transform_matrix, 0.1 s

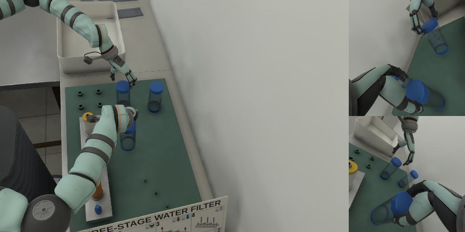R 533 -28 197, 1 0 -100, 60 80 0, 50, tips 13 8 105, 18 71 106, 3 70 105. L 544 187 180, 0 0 -100, -82 57 0, 66, tips 13 0 104, 18 -78 105, 4 -79 105. Base. Camera 462 -525 985, 25 53 -81, 96 -24 14
right matrix: -0.801 0.599 0.008 0.533 0.599 0.801 -0.001 -0.028 -0.008 0.004 -1.000 0.197; gripper: 0.050; thumb: 0.013 0.008 0.105; index: 0.018 0.071 0.106; middle: 0.003 0.070 0.105
left matrix: -0.568 -0.823 -0.001 0.544 -0.823 0.568 -0.005 0.187 0.005 -0.001 -1.000 0.180; gripper: 0.066; thumb: 0.013 0.000 0.104; index: 0.018 -0.078 0.105; middle: 0.004 -0.079 0.105
base: 0.000 0.000 0.000

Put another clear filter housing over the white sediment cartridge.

right matrix: -0.856 0.517 0.004 0.511 0.517 0.856 0.000 -0.056 -0.003 0.002 -1.000 0.233; gripper: 0.035; thumb: 0.014 0.030 0.102; index: 0.018 0.057 0.104; middle: 0.003 0.061 0.104
left matrix: -0.568 -0.823 -0.001 0.543 -0.823 0.568 -0.004 0.187 0.004 -0.002 -1.000 0.180; thumb: 0.013 0.000 0.105; index: 0.018 -0.079 0.105
